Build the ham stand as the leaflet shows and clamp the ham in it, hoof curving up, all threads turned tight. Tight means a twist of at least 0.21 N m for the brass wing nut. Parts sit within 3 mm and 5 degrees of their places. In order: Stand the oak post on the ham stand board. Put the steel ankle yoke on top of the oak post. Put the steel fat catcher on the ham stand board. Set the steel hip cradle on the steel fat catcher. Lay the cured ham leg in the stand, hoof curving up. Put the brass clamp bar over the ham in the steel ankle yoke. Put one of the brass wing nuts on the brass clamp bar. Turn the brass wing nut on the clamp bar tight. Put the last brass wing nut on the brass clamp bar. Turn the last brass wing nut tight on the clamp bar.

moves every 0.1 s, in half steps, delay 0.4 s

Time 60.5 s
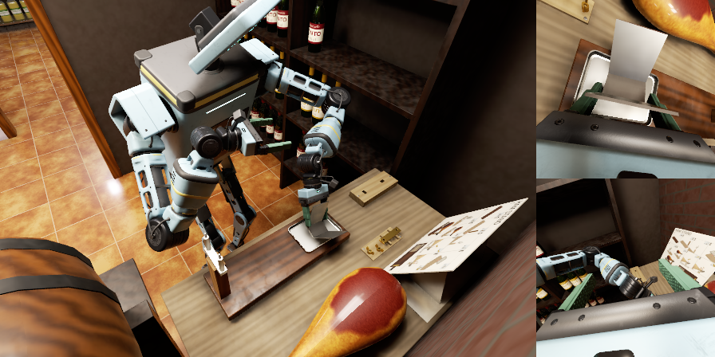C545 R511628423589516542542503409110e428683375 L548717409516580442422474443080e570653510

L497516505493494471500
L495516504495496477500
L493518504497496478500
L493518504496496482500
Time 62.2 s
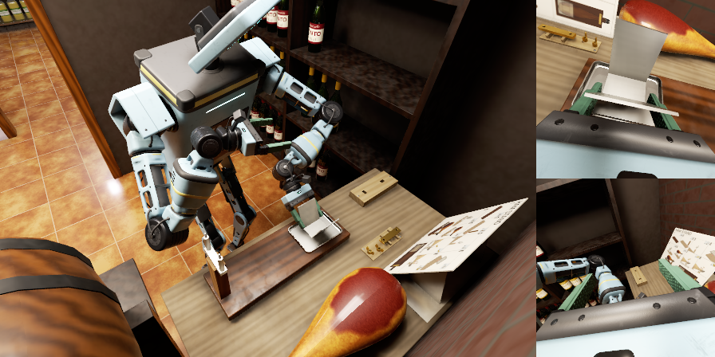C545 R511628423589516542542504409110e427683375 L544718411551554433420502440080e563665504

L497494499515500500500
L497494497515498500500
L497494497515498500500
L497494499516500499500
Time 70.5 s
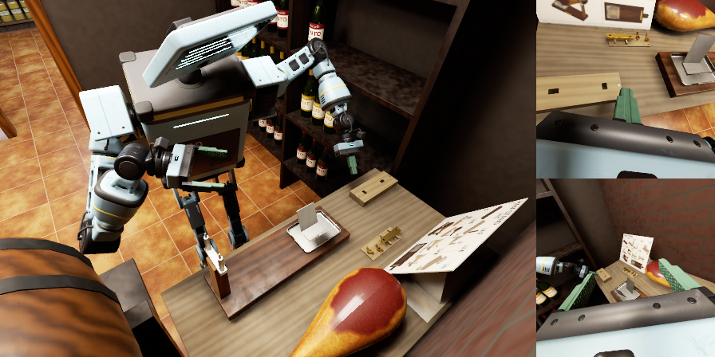C545 R468628378599516498498503400110e368683372 L590709453516565425402500479000e553622539

B513482435
B512484442
B510486449
B508489458
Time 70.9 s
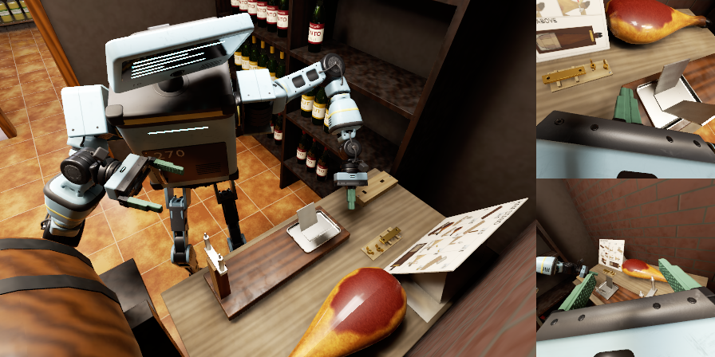C545 R439628364596516475474504403110e341683381 L575709408498565424400500503000e559622502

B506491468
B504494478
B502497489
hold
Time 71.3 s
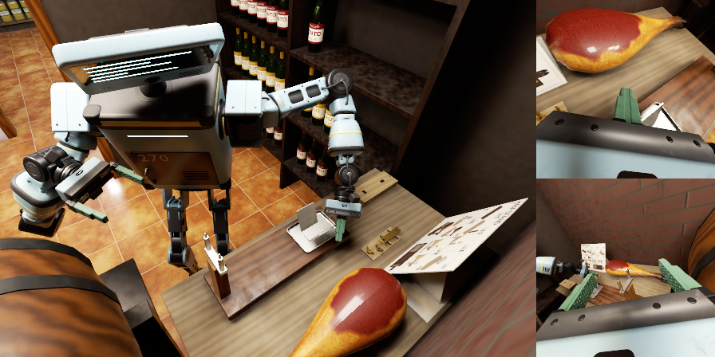C545 R417628357590516460458504409110e324683391 L558709378485565425402500519000e559622475

hold
hold
hold
hold
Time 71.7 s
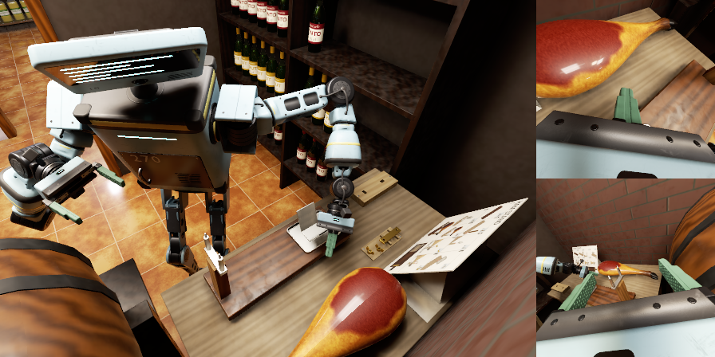C545 R409628357588516454453504412110e320683394 L551709369481565426403500525000e558622468

R500504500 L500504500
R501512498e494508498 L501512503e497514503
R501514498e492510493 L500514500e494522506
R499506502e495504490 Le495518509
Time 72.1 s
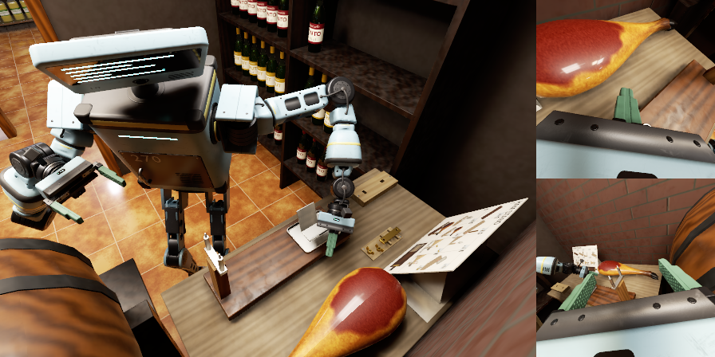C545 R409628357588516455454504412110e320683394 L552709370481565426403500525000e558622469

L501496498
hold
hold
hold
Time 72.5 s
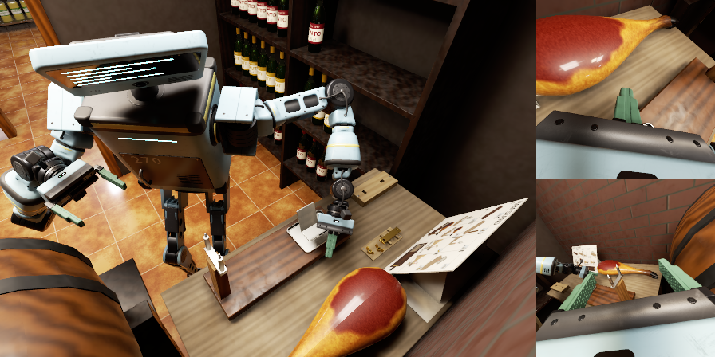C545 R409630357588516455453504412110e319684393 L552711370481565426403500525000e557625470

L525498503
L551496506503502499500
L574494508
L586492508503502499500
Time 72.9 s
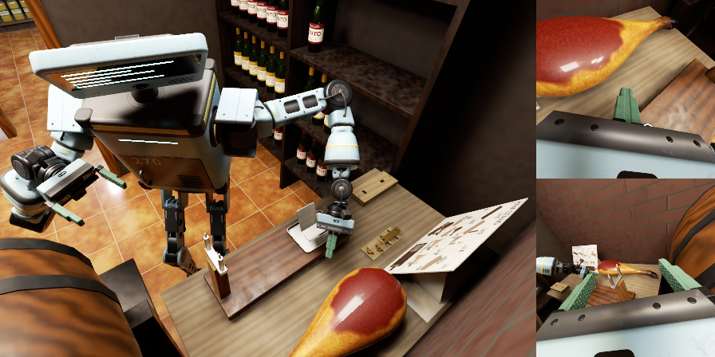C545 R409629357588516455453504412110e319684393 L552710370481565426403500525000e557625470

L597492510
L598494512503500499500e505524491
L597498514503500499500e507526486
L597500514
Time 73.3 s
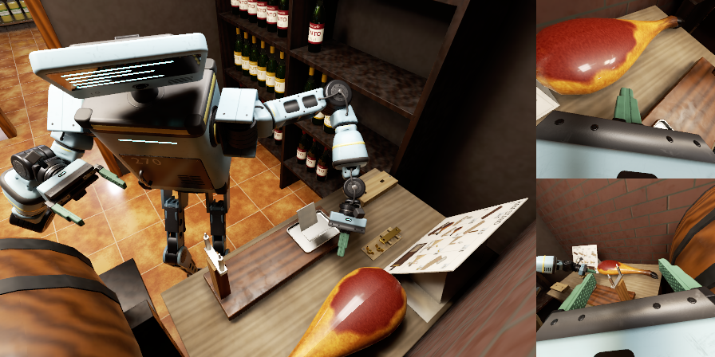C545 R409629357588516455454504412110e319684393 L566709371480566427403500526000e557626470

L594502515503500499500
L588504515
L570504513
L550502510
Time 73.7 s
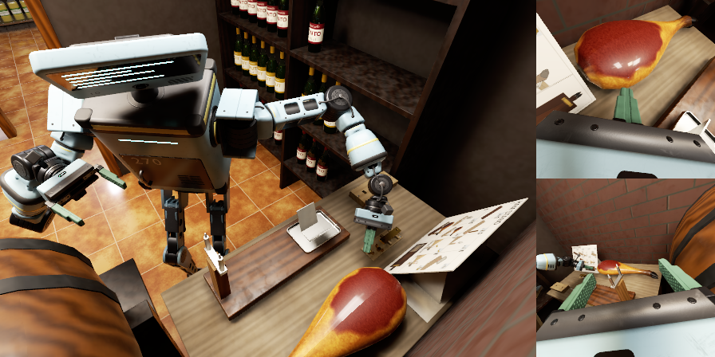C545 R409629357588516455453504412110e319684393 L588708374480567428404500526000e558631467

L528502506
hold
hold
hold
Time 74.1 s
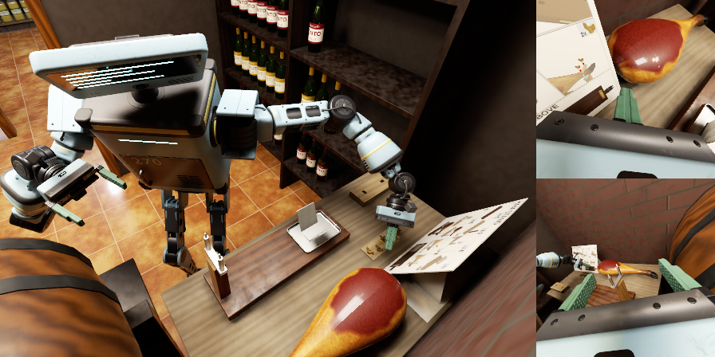C545 R409629357588516455453504412110e319684393 L603708377480568429404500527000e561635460

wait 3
L491514488
L483530477
L478542467
L475548463
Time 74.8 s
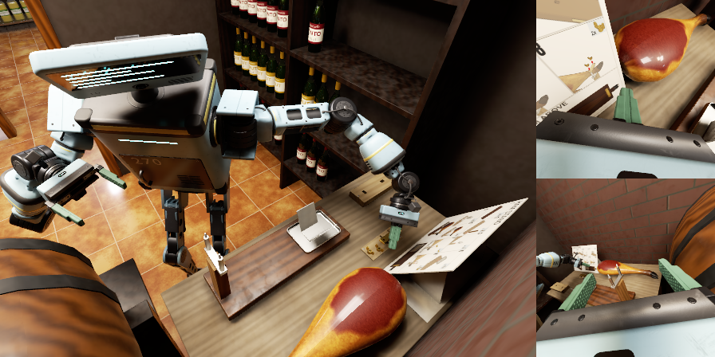C545 R409629357588516455453504412110e319684393 L604708377481568429404500526000e561636459

L477546464
L480540467
L487532472
L492524476
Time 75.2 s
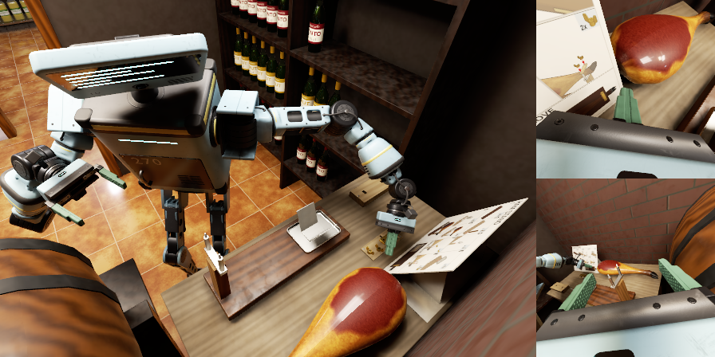C545 R409629357588516455453504412110e319684393 L600715372481568429404500526000e562639455

L492512482502500501500
L487504483
L482502479
L478502473
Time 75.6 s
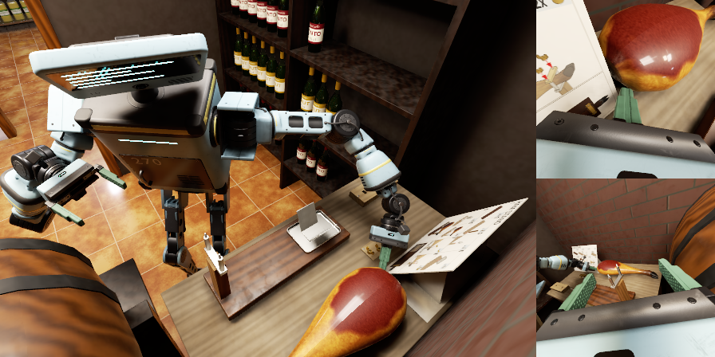C545 R409629357588516455453504412110e319684392 L597723365481568429404501526000e563642449

L473502469
L470502466
L469502461
L466502458
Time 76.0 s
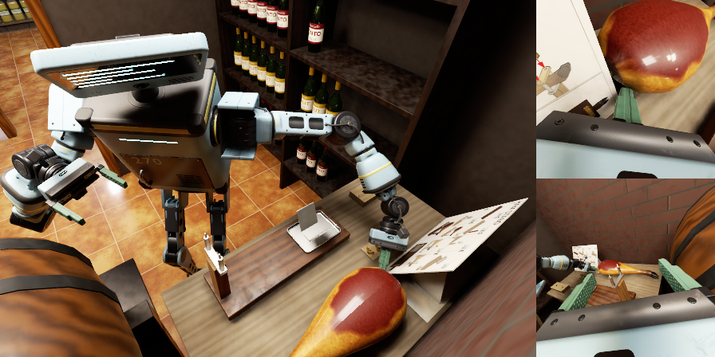C545 R410629358588516455454503411110e319684392 L597724365482569429403500525000e563641449

L465502455
L469502463
L475502474
L476502479
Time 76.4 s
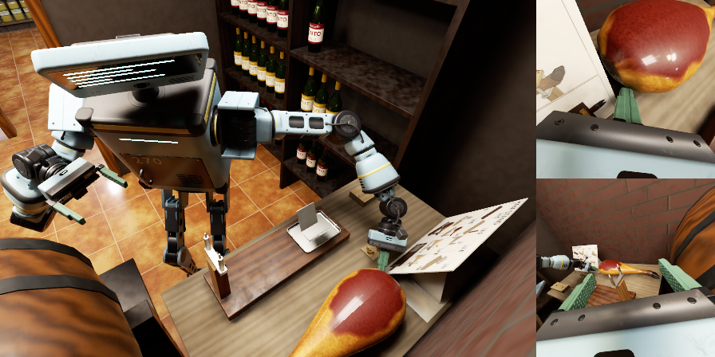C545 R410629358588516455454503411110e319684393 L595724363483569430403501525000e563641448

L473502473
L469502469
L465502466
L464502464
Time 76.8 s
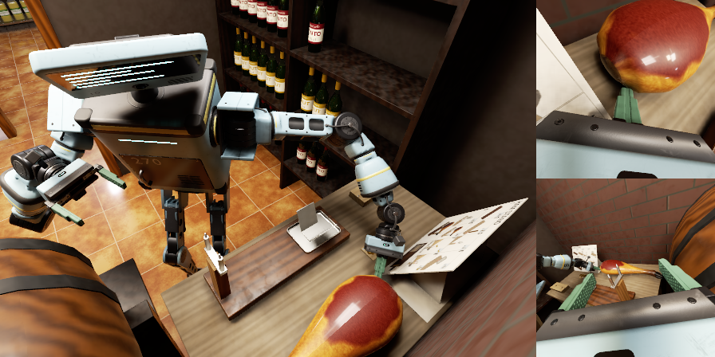C545 R409629357588516455453503412110e319684393 L592724358482568429403501525000e563641446

L464500459
L463502457
L461502454
L461502454
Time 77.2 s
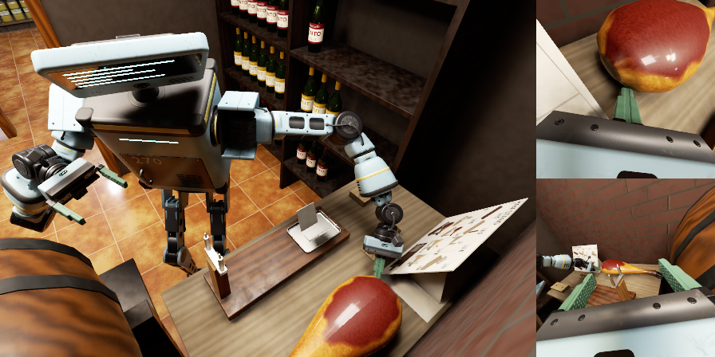C545 R410629358588516455454503411110e319684392 L590724357483569430403501524000e563640446

L460500451
L459500449
L499502496500500500510
L501502498500500500505
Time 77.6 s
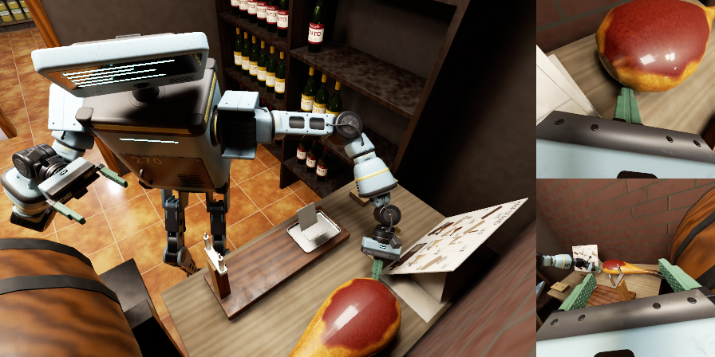C545 R410629358588516455454503411110e319684392 L588724356483569430403501524000e563640445

L497502497500500500500
hold
hold
L496500494
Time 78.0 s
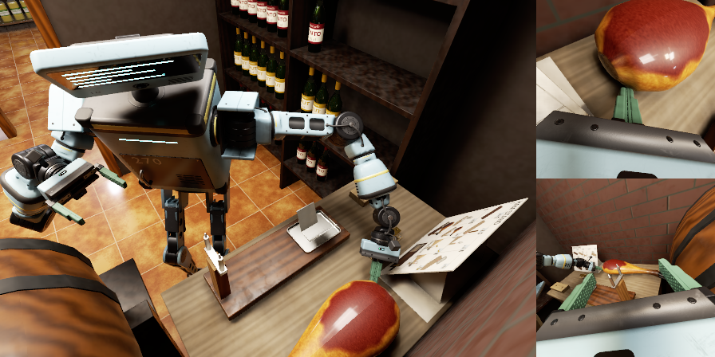C545 R409629357587516454453503412110e319684393 L588725355483569430403501525010e563640445

L493500491
L491500488
L488500485
L485498482
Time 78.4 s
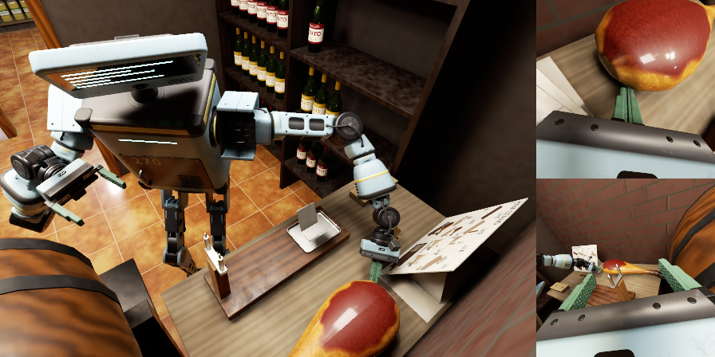C545 R409629357588516455453503412110e319684393 L587725354483569430403501525000e563639445

L482498479499502502500
L479498475
L476498472
L475498470
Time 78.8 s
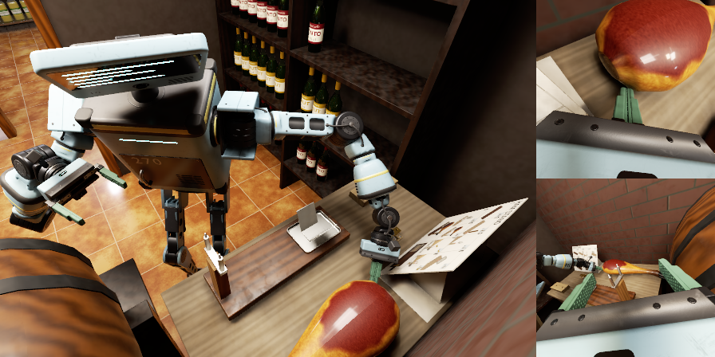C545 R409629357588516455454503411110e319684392 L587725355484570430403501524000e564639445

L475498470
L472498466497504503500
L470498466
L468498465
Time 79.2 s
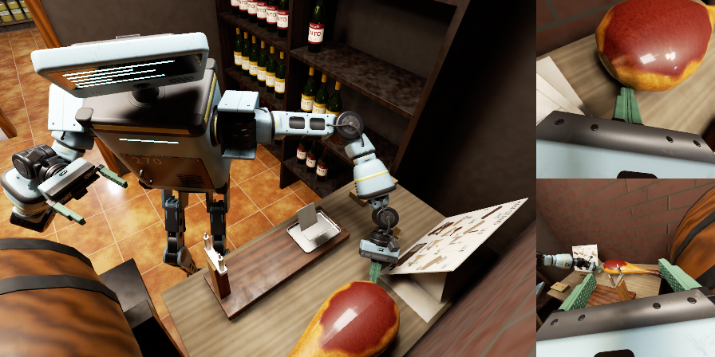C545 R410629358588516455454503411110e319684392 L587725354484570430403501523000e564639444

L466498464
L462498463
L461498460e503498475
L459498460496506505500e503494474
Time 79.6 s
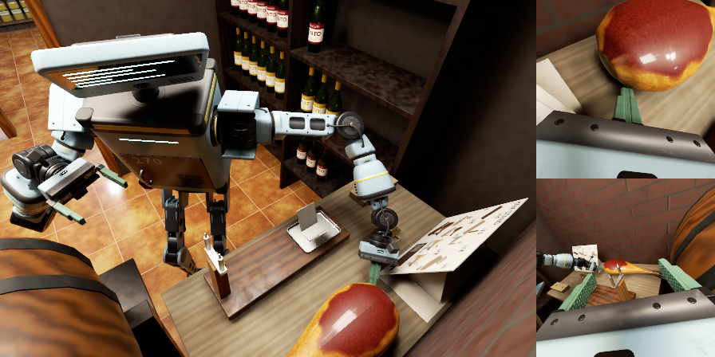C545 R410629358588516455454503411110e319684392 L586725352485570430403502523000e564639443

L457498459e501496473
L456498458e501498473
L452496457e504496472
L451496454
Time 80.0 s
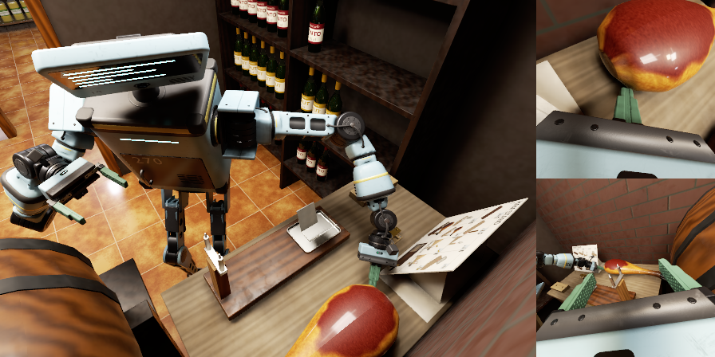C545 R410629358588516455454503412110e319684392 L585725351486570430402502522000e564638442

L449496454
L447496453495510507500
L499500496500500500500
hold
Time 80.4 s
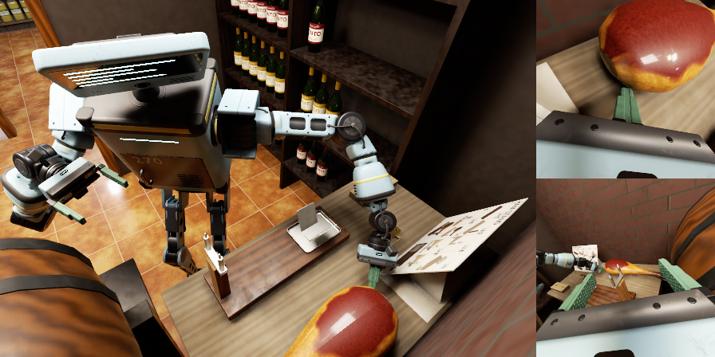C545 R410629358588516455454503411110e319684393 L585725350487570430402502521000e564636440

L503498499
hold
hold
L493498495
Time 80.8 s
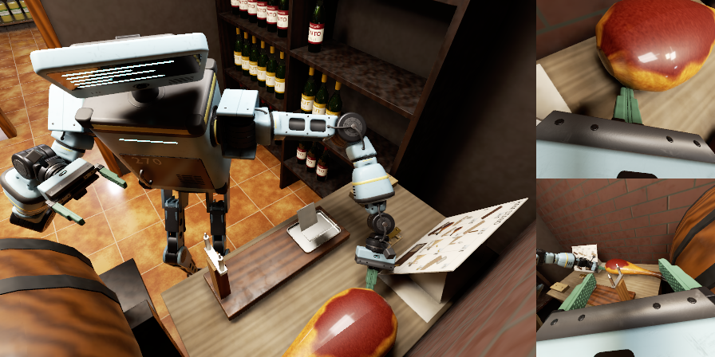C545 R409629357587516454453503412110e319684393 L584725348487570430402503521000e564636439

L490498492
L489496490499502502500
L485496488
L482496485497504501500
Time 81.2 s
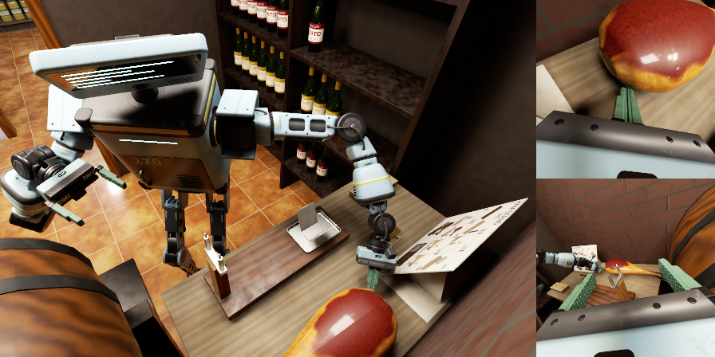C545 R409629357588516455453504412110e319684393 L584725348487570430402503521000e564636440

L479496482497504503500
L474496478
L471496475497506503500
L472494473
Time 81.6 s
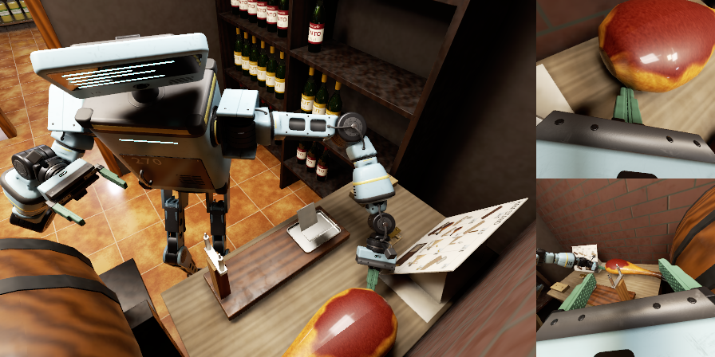C545 R410629357588516455454503412110e319684392 L583725348487570430402502521000e564636440

L470492470496506505500
L469490469
L465490468
L463490467494508504500e502498482
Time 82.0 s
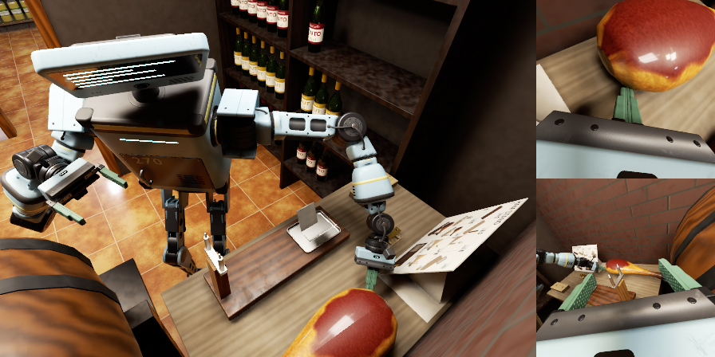C545 R410629357588516455454503412110e319684392 L582725348486570430402502522000e564636439

L461490467e502500477
L459490466e501500479
L458488468495508507500e502500484
L471476481e500498500
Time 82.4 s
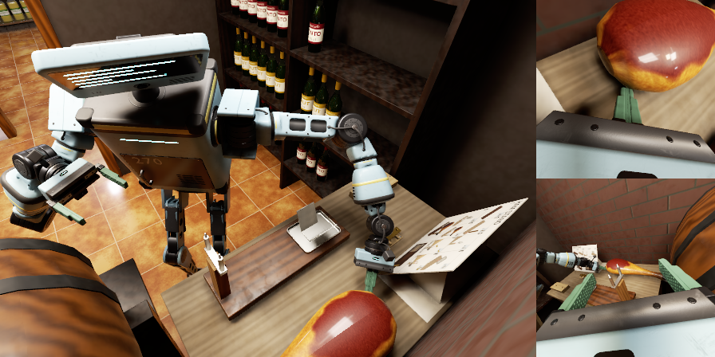C545 R410629357588516455454503411110e319684392 L581725346486570430402502522000e564636438

L484460496e498490516
L489436500
L489424502497504501508
L492416504501504498500
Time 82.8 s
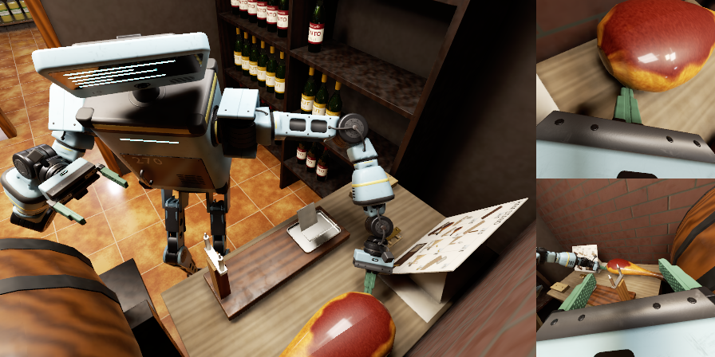C545 R410629357588516455454503412110e319684393 L580724345485569430403501523000e564635438

L484416498503504499516
L461434478506508496500
L440458455507514492516
L426480439510518489500
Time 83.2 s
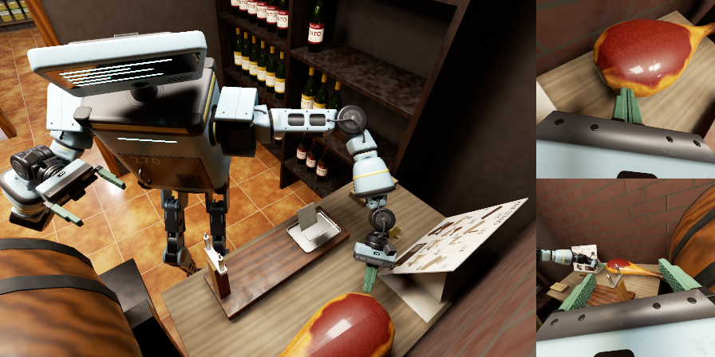C545 R409630357587516454453504412110e319684394 L577710345481568429403500526006e564628444

L426494435510520489517
L425500432510520489500
L425500432513520488509
L425502432513520488500
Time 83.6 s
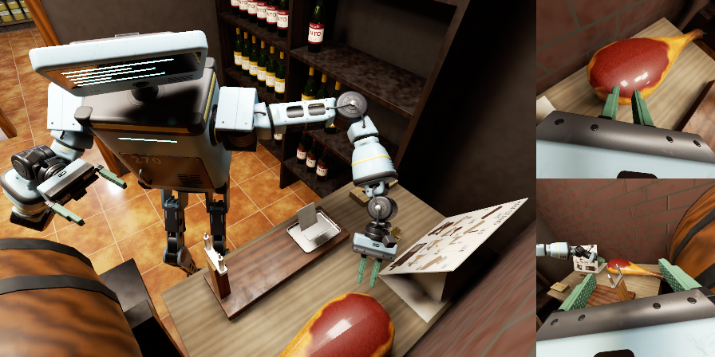C545 R409630357588516455453504412110e319684394 L568698339479572434406503533032e564621440

L425506432510520489509
L425508432510518489500
L426512433511518487508
L426516433511520487500
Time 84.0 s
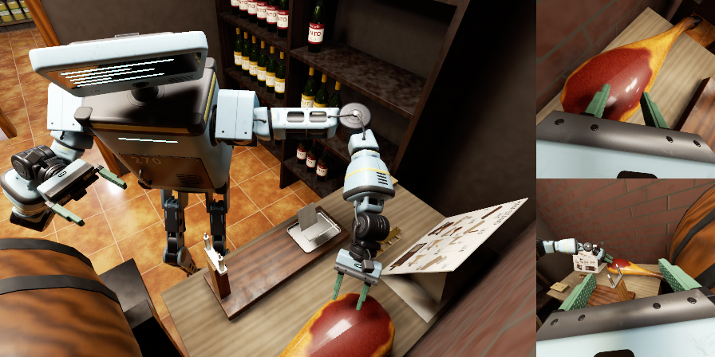C545 R409629357588516455453504412110e319684393 L551698324476579444412507548055e564629425

L424520434510520489503
L424524434510518489500
L425526437510518489500
L425528437510520489500
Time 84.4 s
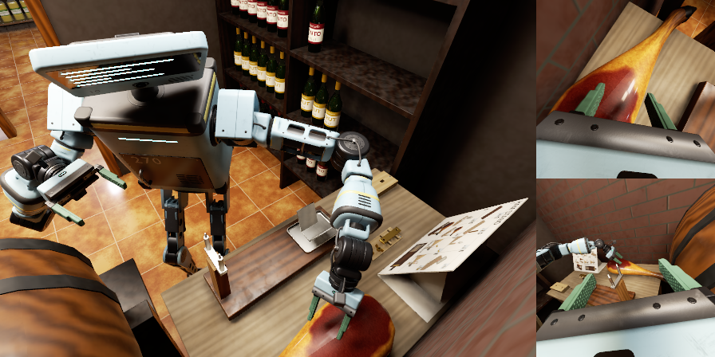C545 R409629357588516455453504412110e319684393 L532701308475587457422509563072e558644407

L427528437510520489500
L427528437510518489500
L433526439510516491500
L443522452507514492500
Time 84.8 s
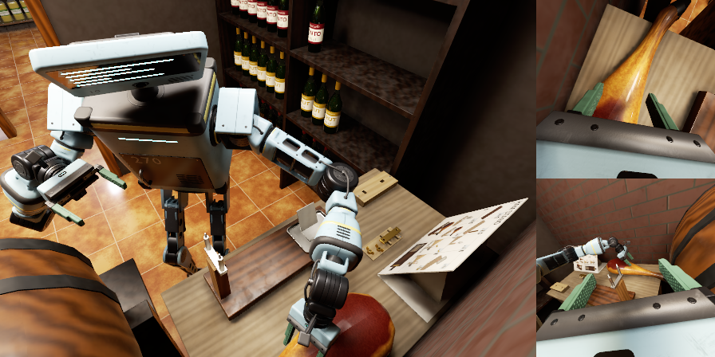C545 R409629357588516455453504412110e319684393 L517706295476591467432509572075e545653387

L460516464505510493500
L481508482
L496502494501502498500
hold
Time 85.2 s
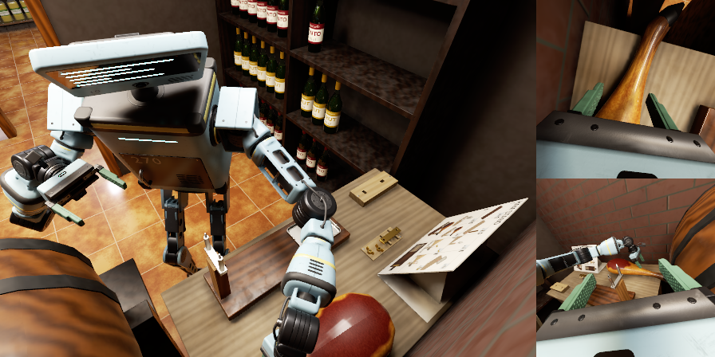C545 R409630357588516455453504412110e319684393 L502712282479595477443507582075e526655370

hold
hold
hold
hold
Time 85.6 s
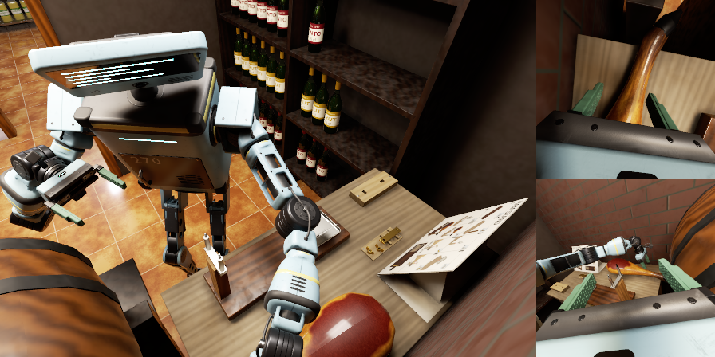C545 R409629357588516455454504412110e319684393 L498714279481596480446507584075e521655366

hold
hold
hold
L502500501
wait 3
L487518506501504498500
L473538509504508495500
